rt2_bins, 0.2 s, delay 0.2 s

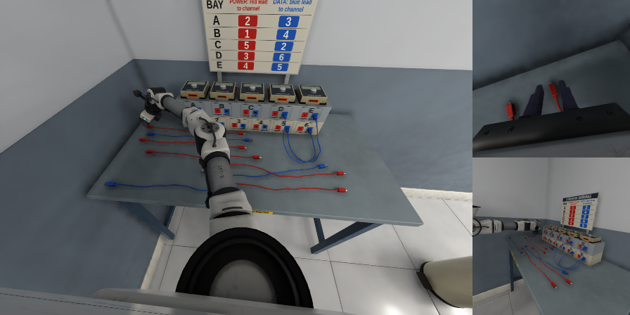R 865 520 42, 17 62 -76, 98 -16 9, 31. Base. Head 5 50. Camera 247 7 544, 64 6 -76, 9 -100 0

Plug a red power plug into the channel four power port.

0 128 128 128 128 128 128 183 128 128 128 128 128
